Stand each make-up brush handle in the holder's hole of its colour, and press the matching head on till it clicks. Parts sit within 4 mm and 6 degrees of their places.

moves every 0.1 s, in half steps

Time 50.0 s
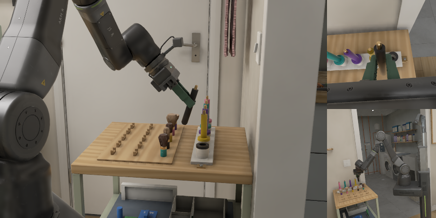C515 R523569515570571492489500401016e453460467

R536522457495498462500
R531528465497498467500
R519520477498498477500
R510510487500500488500
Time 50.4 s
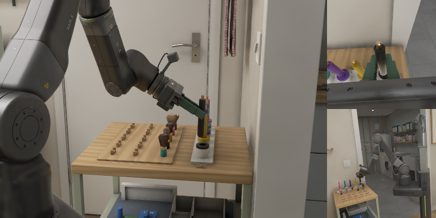C515 R529574508584553491490500401016e460465473

R504502493500500496500
R500500496
hold
hold
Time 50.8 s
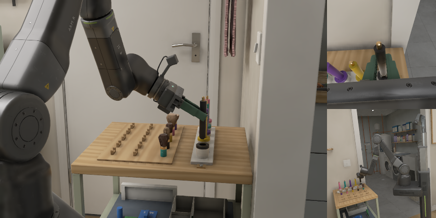C515 R530575507585551491490500401016e461466473

R501510498
R501520498501500498500
R501526498
R499528497
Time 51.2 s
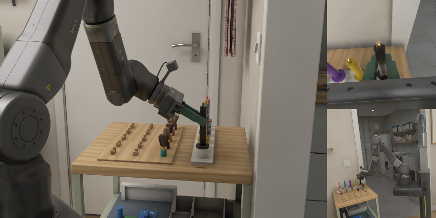C515 R530579508586550491490500401016e463468476

R499534497
R499540497
R499534497
R499524497500500500522
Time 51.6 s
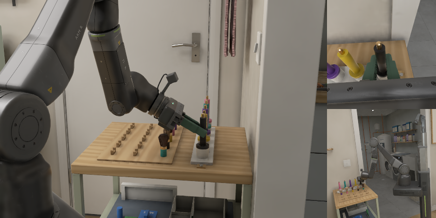C515 R530587507586550491490500400016e466473481

R499512497
hold
hold
hold
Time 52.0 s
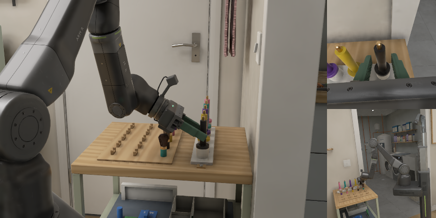C515 R530588507586550491490500401038e467474482

hold
hold
hold
hold
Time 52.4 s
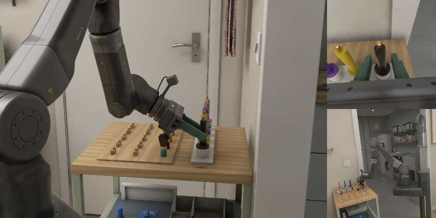C515 R530588507586551491490500401038e467474482

R484490499502500501500
R466480502501498503500
R440466505501496510500
R421460506500494519500
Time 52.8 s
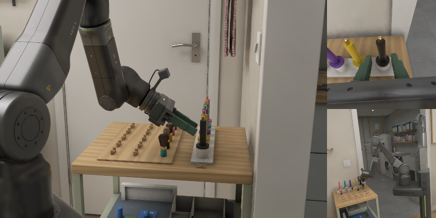C515 R521583508583555493492500400038e461470479

R408466504499492528500
R408480504501488533500
R411504504500488535500
R412524505500488535500
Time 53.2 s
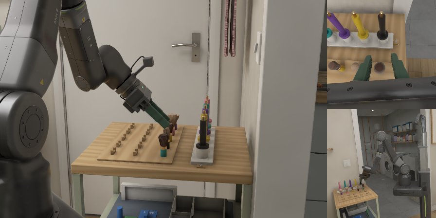C515 R501581510568573499500499400038e447460469

R417536505501488533500
R428538503500490531500
R450530502501492522500
R472516499500496512500
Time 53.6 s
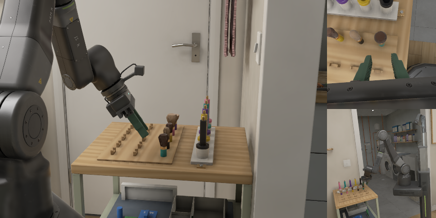C515 R488588511554584504508500400038e442459469

R489506498
R497502498501500503500
hold
R501498498
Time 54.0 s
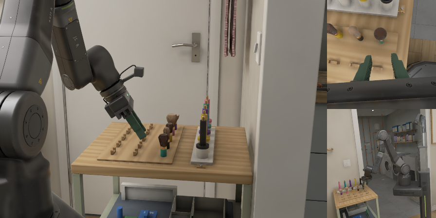C515 R487589511552585504508500400038e442459469

R503500499
R513512498
R526526500
R543542498
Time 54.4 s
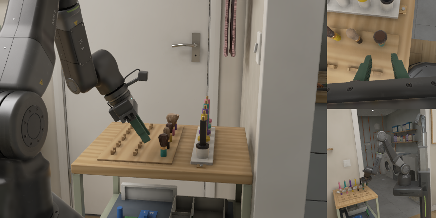C515 R490591511552585504508500400038e445460471

R552552499
R545544500
R532530501
R521518501
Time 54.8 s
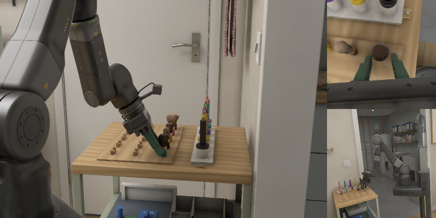C515 R499601511552585504508500400038e455467478

R513512498
R506506499
hold
hold
R499498497500500500462
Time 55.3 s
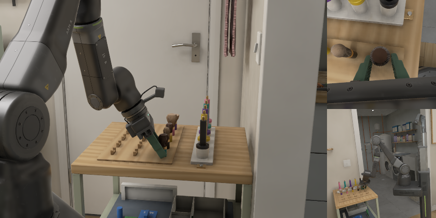C515 R501603511552585504508500400038e457468479

hold
hold
hold
hold
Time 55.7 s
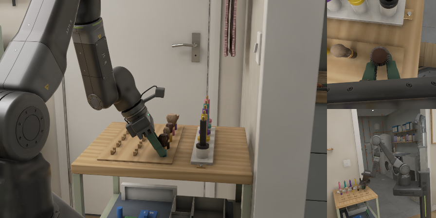C515 R501603511552585504508500400017e457468479

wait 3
R501480498
R501458498
R502426501
R506404509500498500500
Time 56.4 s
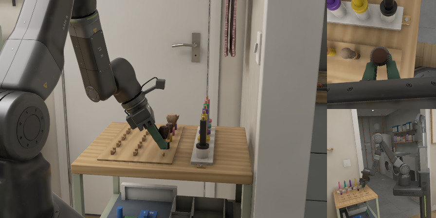C515 R501594512552585504508500400017e453463473

R519400530500492500500
R534414552500486500500
R549438573498480499500
R557456587498476499500
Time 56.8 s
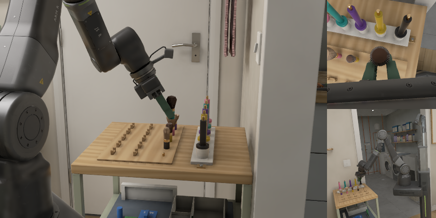C515 R508576522551585509517500401017e450458465

R560468593500476500500
R560470593501476498500
R557472587501476498500
R550476578501478498500
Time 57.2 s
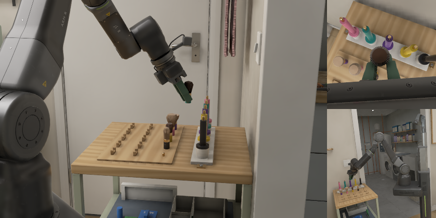C515 R521570542549585517534499406017e455462471

R535482554501484498500
R520488529501492498500
R506494509502496501500
R502498501
